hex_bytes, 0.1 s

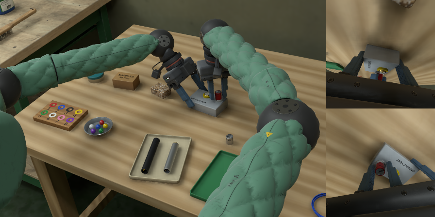R 79 847 1186, 0 100 0, -98 0 -19, 28. L 16 875 1220, 49 79 -37, 60 0 80, 70. Camera 900, -6 60 80, 99 11 0

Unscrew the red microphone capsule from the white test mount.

7FA7FC7F97FE805AC4BDF80080080080080080074F
